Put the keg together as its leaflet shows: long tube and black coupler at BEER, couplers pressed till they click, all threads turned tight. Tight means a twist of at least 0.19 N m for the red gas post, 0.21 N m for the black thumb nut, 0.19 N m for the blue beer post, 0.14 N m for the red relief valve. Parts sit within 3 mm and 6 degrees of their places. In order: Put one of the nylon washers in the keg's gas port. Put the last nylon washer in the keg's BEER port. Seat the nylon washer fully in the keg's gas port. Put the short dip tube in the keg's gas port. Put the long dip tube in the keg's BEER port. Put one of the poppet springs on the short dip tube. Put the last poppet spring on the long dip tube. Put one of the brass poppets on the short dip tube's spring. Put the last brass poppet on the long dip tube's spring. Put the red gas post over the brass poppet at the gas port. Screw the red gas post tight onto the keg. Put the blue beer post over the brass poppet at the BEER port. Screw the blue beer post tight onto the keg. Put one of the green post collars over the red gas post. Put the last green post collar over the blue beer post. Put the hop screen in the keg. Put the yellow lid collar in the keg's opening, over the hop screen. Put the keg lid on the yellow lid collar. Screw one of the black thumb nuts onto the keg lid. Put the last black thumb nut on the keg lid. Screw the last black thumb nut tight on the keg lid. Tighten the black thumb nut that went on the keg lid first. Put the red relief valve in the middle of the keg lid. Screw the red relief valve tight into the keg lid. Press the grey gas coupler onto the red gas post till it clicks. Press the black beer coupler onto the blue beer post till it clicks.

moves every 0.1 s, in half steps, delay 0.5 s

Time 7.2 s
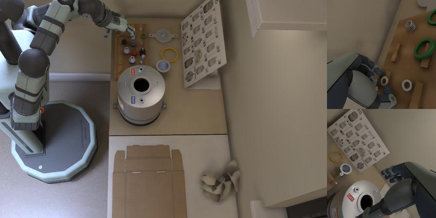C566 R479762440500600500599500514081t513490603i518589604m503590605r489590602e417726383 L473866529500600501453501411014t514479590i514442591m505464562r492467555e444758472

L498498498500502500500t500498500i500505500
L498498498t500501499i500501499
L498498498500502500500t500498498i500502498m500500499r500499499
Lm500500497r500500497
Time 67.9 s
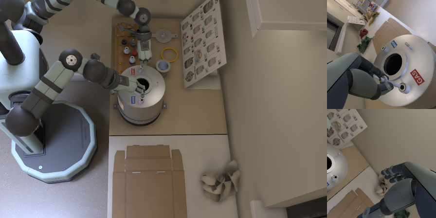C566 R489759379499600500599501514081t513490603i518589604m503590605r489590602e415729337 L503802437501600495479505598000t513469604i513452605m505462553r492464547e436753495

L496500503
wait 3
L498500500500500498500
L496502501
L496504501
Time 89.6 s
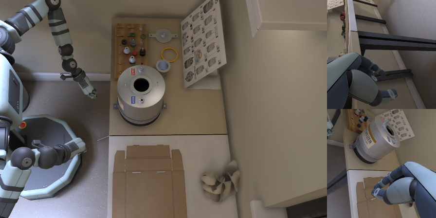C566 R444804337500600500574500567000t513537604i514546605m505537557r492535550e390775271 L443893441546586521459499591020t512483604i513438606m505463562r492467556e399805504

L500522498
L500506500500500498500
hold
L498498500
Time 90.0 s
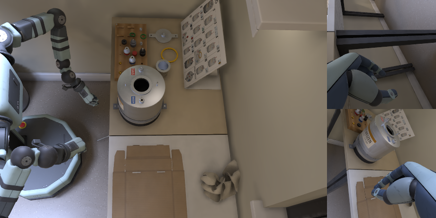C566 R444804337500600500574500567000t513537604i514546605m505537557r492535550e390774272 L443913440554580526458499591020t512483604i513438606m505463562r492467556e400823497

hold
hold
R498498502 L500498502
L501498504
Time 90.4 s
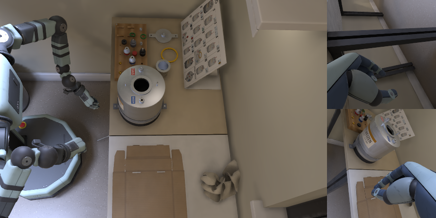C566 R444804337500600500574500567000t513537604i514546605m505537557r492535550e390774272 L443917440557578526458500591020t512483604i513438606m505463562r492467556e401825495

hold
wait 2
R496500501 L498500500
R496504501 L498504500
R498510500e504518501 L498512500e500514500
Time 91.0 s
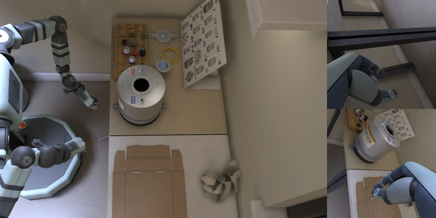C566 R444804338500600500574500567000t513537604i514546605m505537557r492535550e390774272 L443917440557578526458500591020t512483604i513438606m505463562r492467556e401825495

R498518500e504526501 L498518500e498522502
R498526502e502528502 L498524500e498526502
R498528502e500530500 L500528500e500530500
R498536500e500538500 L500536500e500538498
R498542500e500542500 L500542500e502542498
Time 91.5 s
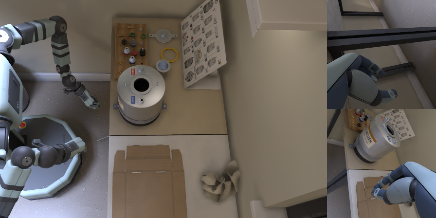C566 R444805338500600500574500567000t513537604i514546605m505537557r492535550e390775272 L443918440557578526458500591020t512483604i513438606m505463562r492467556e401825495

R498546500e500546498 L498548500e501546496
R498548500e500548498 L498550500e501548496
R496550501e500548498 L498548500e501548496
R496546501e500546500 L498546500e500546498
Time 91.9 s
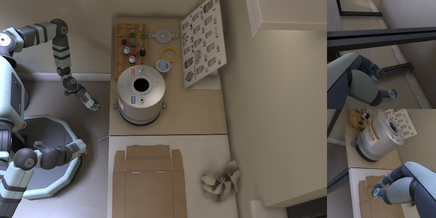C566 R444811338500600500574500567000t513537604i514546605m505537557r492535550e391781272 L443924440557578526458500591020t512483604i513438606m505463562r492467556e400831495

R498540500e500542500 L498542500e500544500
R498542500e500542500 L498542500e500544500
R498542502e500544500 L500542500e500544500
R498542502e502544500 L500542500e500544500
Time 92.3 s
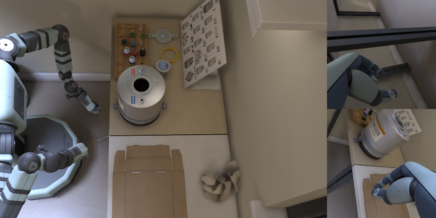C566 R444822338500600500574500567000t513537604i514546605m505537557r492535550e391791271 L443935440557578526458500591020t512483604i513438606m505463562r492467556e401841495

R498542500e500544500 L498542500e500544500
R498542500e500544500 L498544500e500544500
R496544501e500546500 L498544500e502544498
R498542500e500542500 L498540500e500542500
